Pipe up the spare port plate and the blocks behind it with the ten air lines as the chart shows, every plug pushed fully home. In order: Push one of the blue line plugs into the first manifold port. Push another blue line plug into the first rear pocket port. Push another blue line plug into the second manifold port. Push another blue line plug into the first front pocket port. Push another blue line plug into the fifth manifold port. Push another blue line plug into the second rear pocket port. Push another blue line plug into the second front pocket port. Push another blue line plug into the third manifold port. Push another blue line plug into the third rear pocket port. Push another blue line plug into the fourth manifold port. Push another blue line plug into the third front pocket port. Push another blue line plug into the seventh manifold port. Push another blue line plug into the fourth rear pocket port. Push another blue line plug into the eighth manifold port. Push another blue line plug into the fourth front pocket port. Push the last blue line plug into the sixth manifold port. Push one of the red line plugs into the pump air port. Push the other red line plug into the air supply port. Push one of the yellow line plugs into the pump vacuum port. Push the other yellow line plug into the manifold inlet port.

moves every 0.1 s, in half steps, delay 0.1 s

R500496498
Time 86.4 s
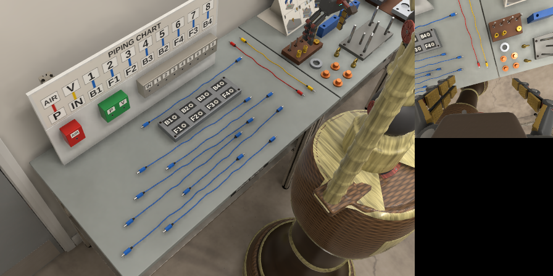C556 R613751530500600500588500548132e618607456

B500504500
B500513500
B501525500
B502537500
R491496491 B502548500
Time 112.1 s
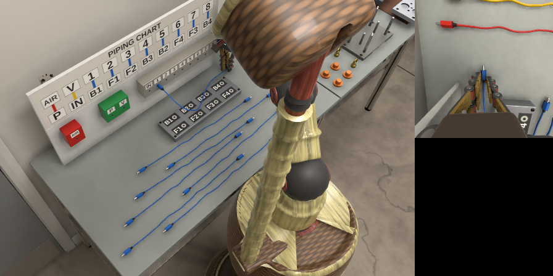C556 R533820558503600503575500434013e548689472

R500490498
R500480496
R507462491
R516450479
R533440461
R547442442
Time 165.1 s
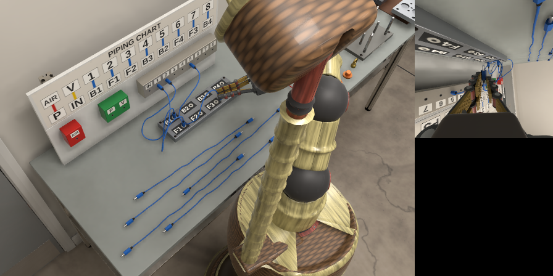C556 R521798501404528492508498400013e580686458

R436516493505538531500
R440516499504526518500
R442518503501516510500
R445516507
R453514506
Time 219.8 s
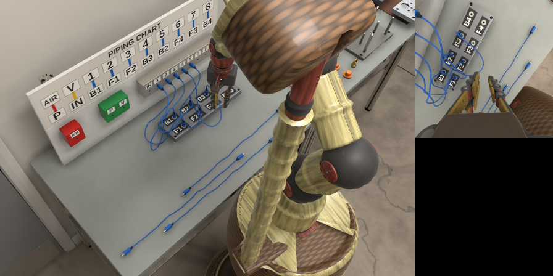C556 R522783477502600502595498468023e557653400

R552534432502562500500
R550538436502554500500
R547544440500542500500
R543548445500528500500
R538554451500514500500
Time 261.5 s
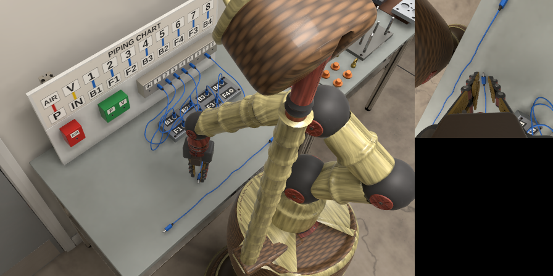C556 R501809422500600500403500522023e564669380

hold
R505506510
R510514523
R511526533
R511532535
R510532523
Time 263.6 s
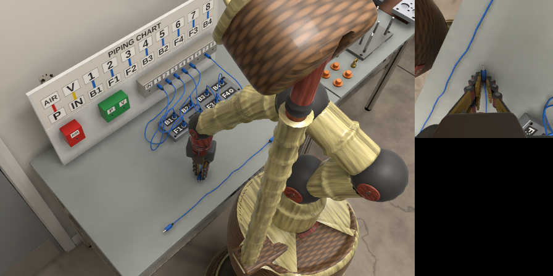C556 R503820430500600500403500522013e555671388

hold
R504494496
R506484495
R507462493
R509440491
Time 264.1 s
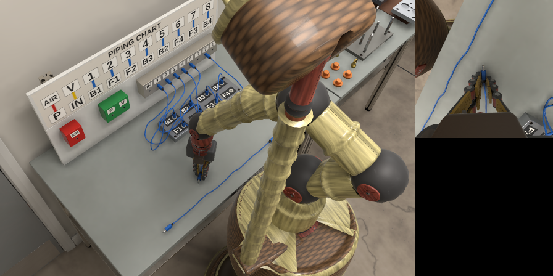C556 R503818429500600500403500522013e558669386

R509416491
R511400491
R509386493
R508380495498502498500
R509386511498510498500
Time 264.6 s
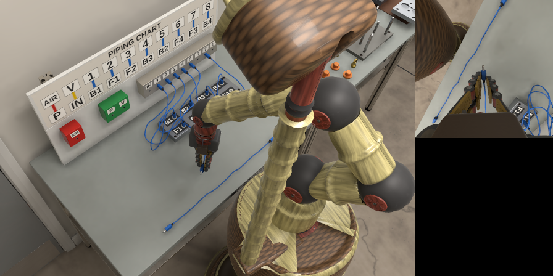C556 R505797427499600501403499522013e568660377

R514398529498522498500
R517418558498538498500
R521436580500550498500
R524456598500558498500
R525472610500564498500
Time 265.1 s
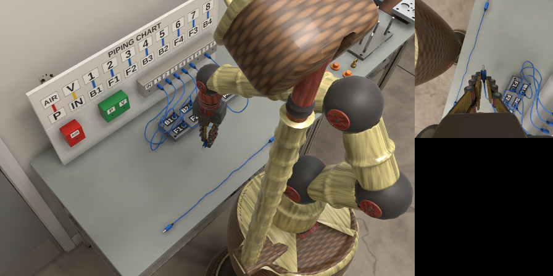C556 R509773437499600500411500546013e573653373

R526486617502566498500
R526494619502566498500
R526496619504566500500
R526496619504566500500
R526498619504566498500
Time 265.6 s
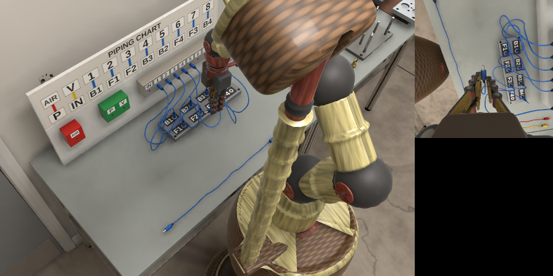C556 R515770471499600499458501591013e561653392

R524498618502568498500
R524498620502568500500
R524498618502566500500
R526498619504566498500
R526498619504566498500
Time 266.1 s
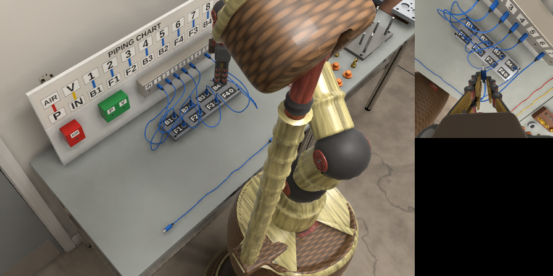C556 R521770499500600498511502599013e556657411

R524500616504566500500
R522502614502564500500
R518508600502556500500
R509518583504544500500
R501530558504528500500
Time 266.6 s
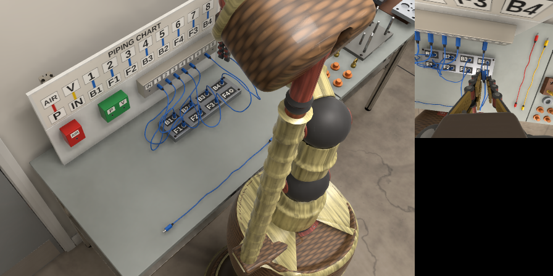C556 R527772531500600498566501575013e553667437

R493538540502516500500
R488542523
R487540515
R489530507
R494516503502500500500
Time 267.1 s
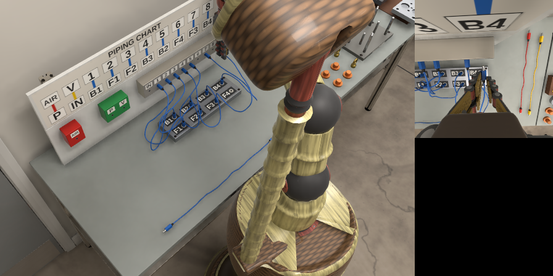C556 R525782540500600499574501568013e550675446

R498504500
hold
hold
hold
hold
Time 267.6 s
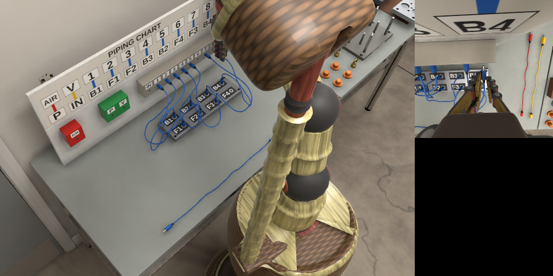C556 R524784540500600500574500568013e550675446

hold
R500496496
hold
hold
hold
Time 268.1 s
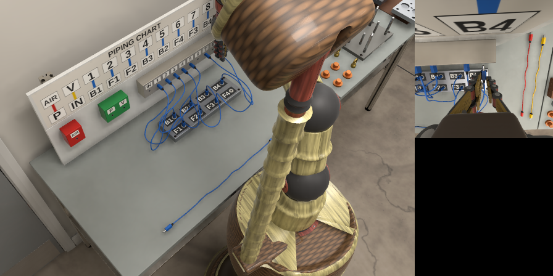C556 R524784540500600500574500568013e550675446

hold
R498496502
R494496505
R489496507
R487496509
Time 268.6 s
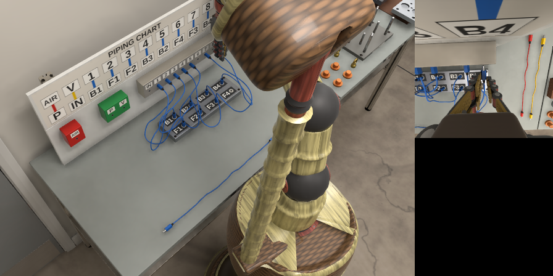C556 R523784541500600500574500568013e549676447

R487496511
R487494511
R487494513
R487494515504500502500
R487494513
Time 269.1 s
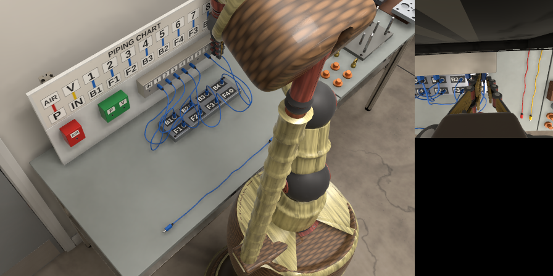C556 R521784544501600499574501568013e547678450

R487492513
R489492511504500502500
R493492507
R498494502504500502500
R502496498502500500500
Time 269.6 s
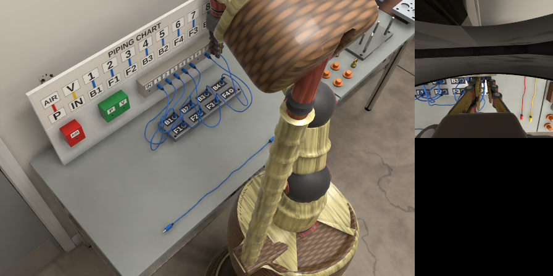C556 R520784545500600499573501568013e547679450

hold
hold
R502496498500500500510
hold
hold
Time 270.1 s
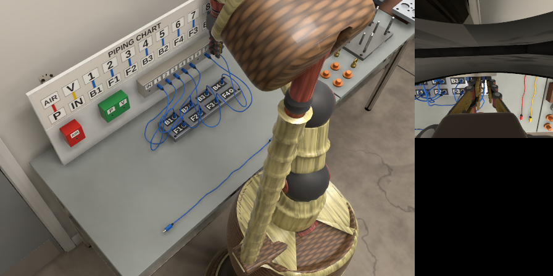C556 R520784545500600499573500568013e547678450

hold
hold
hold
R500496496
R501490494
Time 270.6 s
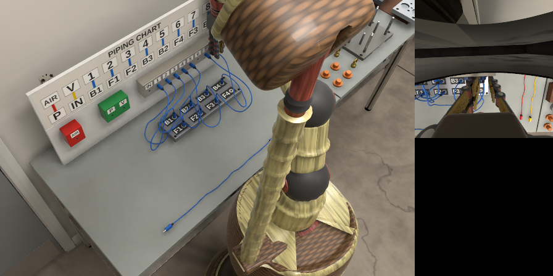C556 R520784545500600499573500568023e548678450

R503480492
R513462485
R522448476500502500500
R535440461502508500500
R545446446500514500500
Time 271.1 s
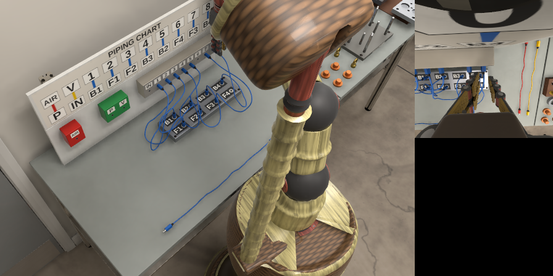C556 R523776541500600500574500567023e549673446

R554466434500528500500
R556490428500542498500
R555512422500554498500
R555524422500562498500
R555532420500566498500
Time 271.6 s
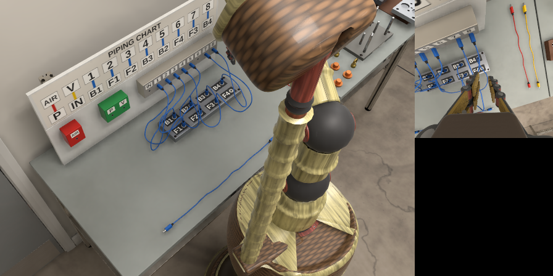C556 R538773521501600502595499531023e558660426

R555534418500568498500
R557532418500568500500
R557532418502566500500
R555532418502566500500
R553532418500566500500
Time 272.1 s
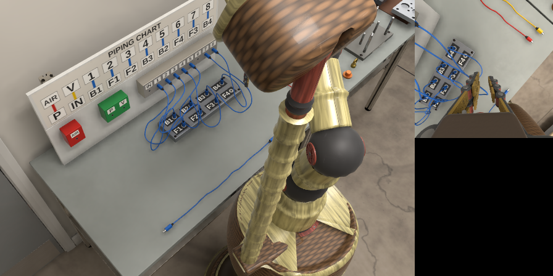C556 R553783499502600503595499470023e564656410

R553532422500564500500
R553534424502560498500
R550540428502550498500
R546546434500536500500
R539552443500522500500
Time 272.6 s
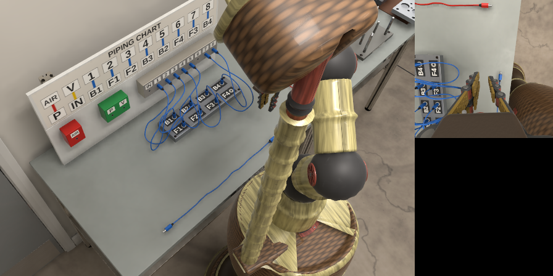C556 R566794480503600503569500428023e568656399

R534556449498510500500
R530552456
R525546464
R518532473
R512520481
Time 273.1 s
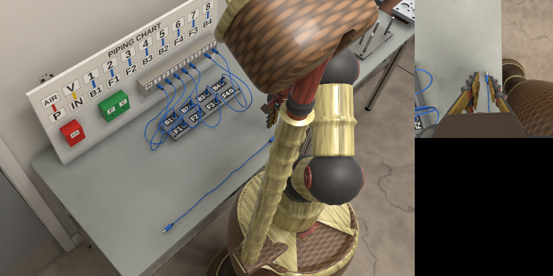C556 R573807469503600502566500425023e570659399

R507506491
hold
hold
R491506491
R483516483502498500500
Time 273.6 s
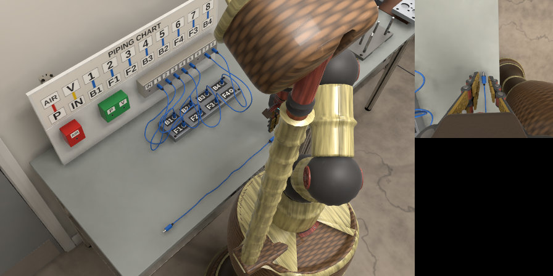C556 R573809468503600502566500425023e570659399

R476528476
R474532476500498500500
R483532483500498500500
R495528494
R500522498
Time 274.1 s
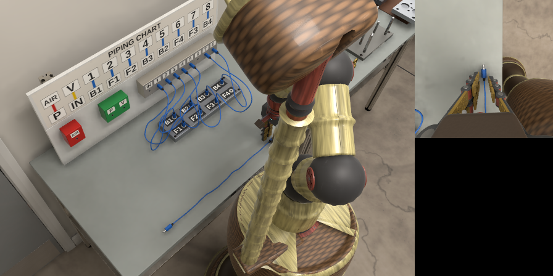C556 R568818463504600503567500426023e568663402

R502514498
R502506498
hold
hold
R502502498500500498478
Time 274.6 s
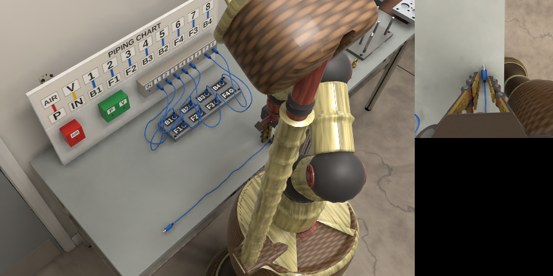C556 R568819464503600503567500426023e568664403

hold
hold
hold
hold
hold
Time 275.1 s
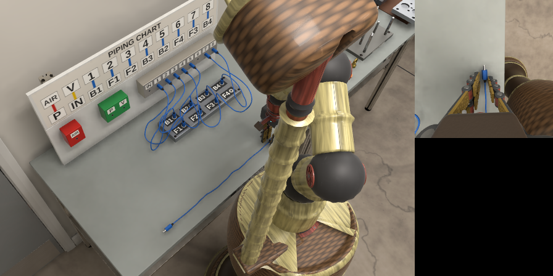C556 R568819464503600503567500426018e568664403

hold
hold
hold
hold
hold
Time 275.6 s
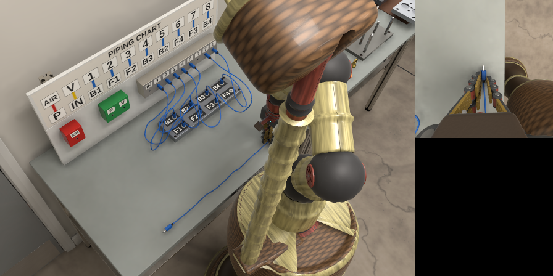C556 R568819464504600503567500426013e568664403

hold
R502492496
R502482496498500500500
R500466502496504504500
R497456510492508505500
R492450525481518510500
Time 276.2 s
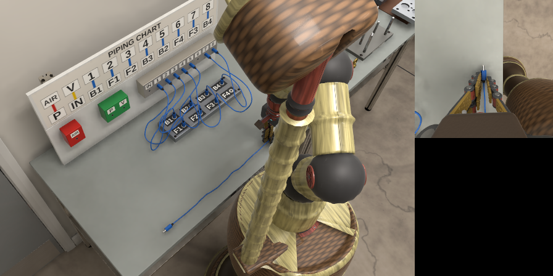C556 R568816464503600502567500425013e568662402

R487448539470526520500
R483452555463534529500
R481456565461540537500
R480458567462540543500
R480458567468538549500
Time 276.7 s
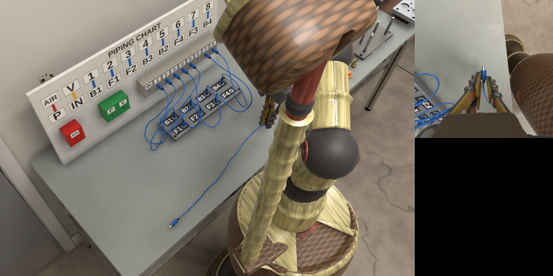C556 R563803477476594476544488411013e574664423

R481464563473538554500
R481472563479538556500
R479486564487538557500
R476496568493538558500
R476504568501540560500
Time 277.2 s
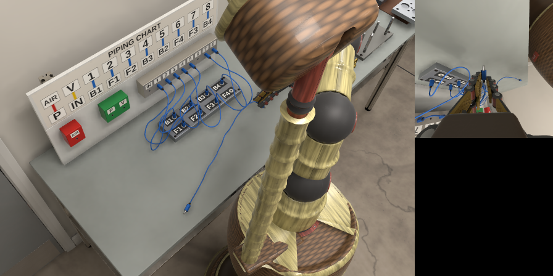C556 R558797495428564475520485403013e589679442

R478508568507542561500
R480510569513542559500
R479510564515540555500
R475512556516536546500
R468514545515530535500
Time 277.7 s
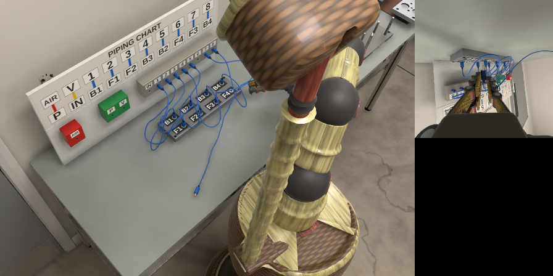C556 R554799512403524505494496400013e598698451

R457514533510520521500
R448516520505512510500
R449514512502506504500
R455512506
R467508505
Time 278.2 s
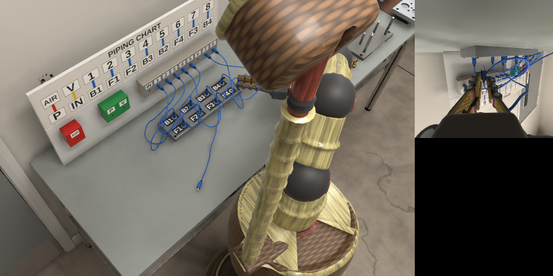C556 R542804521402505521479501402013e593710456

R480504502
R490500499
hold
hold
hold
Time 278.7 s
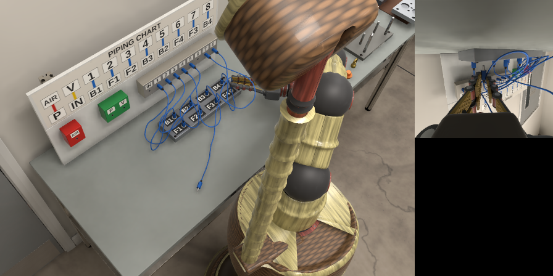C556 R538805522402505521479501402013e591711457

R500502496502500500500
R500508496
R498512496
R498514498502500500500
R498514498
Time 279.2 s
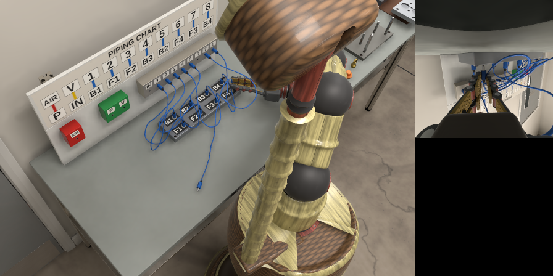C556 R538808522402505521479502402013e591713458

R500514498
R498516496
R498518496
R498518498498502496500
R498516498
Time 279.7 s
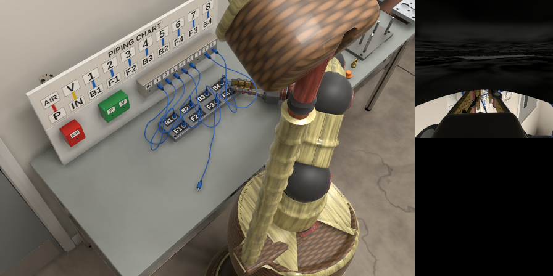C556 R538811522402503521479503402013e592717459

hold
hold
R498504496
R498498496500500498500
R498496496
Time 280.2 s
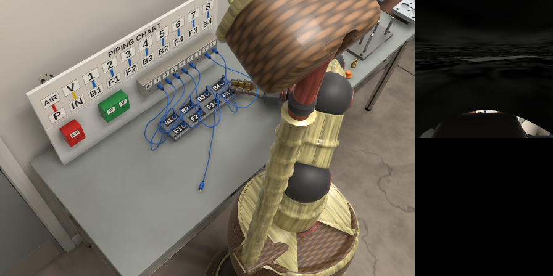C556 R538811522402504522478502402013e592717459

hold
hold
R498496496500500500510
Re497506494
hold
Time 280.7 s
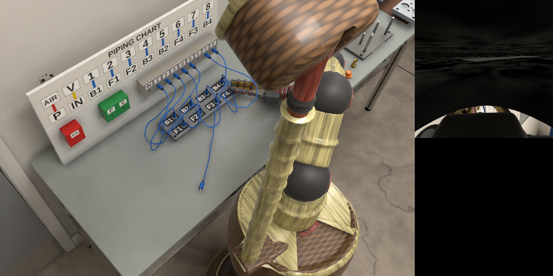C556 R538811522402504522479502402013e592716459

hold
hold
hold
hold
hold
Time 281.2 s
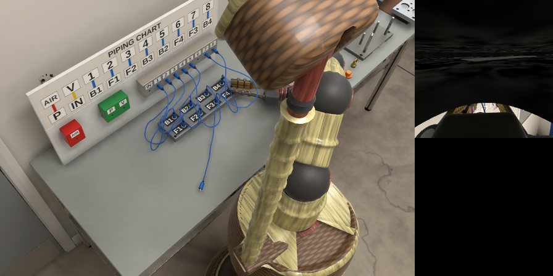C556 R538811522402504521479502402023e592716458

R504496498
R512494495
R527486492
R547474488
R561456485506496495500
R568436482513486489500
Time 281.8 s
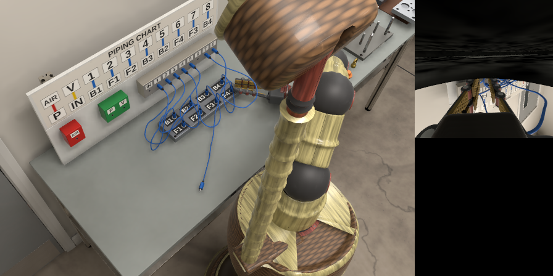C556 R544809521402504522478502402023e595714457

R562418483524474482500e520444480
R547404486536460475500e504436482
R533396487549448470500e489434489
R525394486557438469500e478434496
R514408475560432473500e468442497
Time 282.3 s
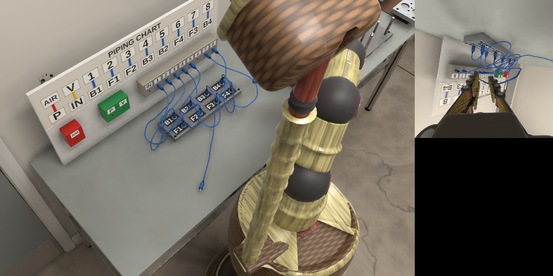C556 R559785516403523495513534407023e597694450

R499428460562430477500e458450492
R481458440562428483500
R465486421561424487500
R453504410559422491500
R450514407557422495500
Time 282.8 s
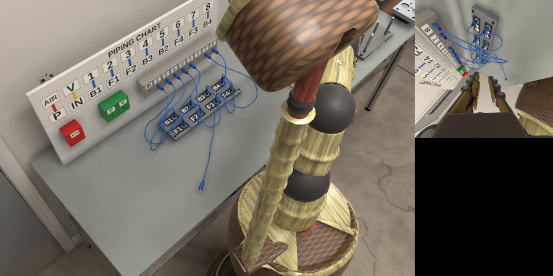C556 R556774505422550462563564456023e587682444

R452516408554420499500
R451518410552420502500
R451516412548418504500
R453516414546418506500
R453514416544418508500
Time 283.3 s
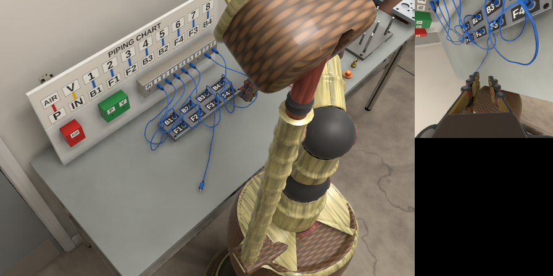C556 R542779479460576449562563546023e568669423

R455516416542418508500
R455516418539416509500
R455514420535416511500
R454514422533416513500
R456514422533414513500
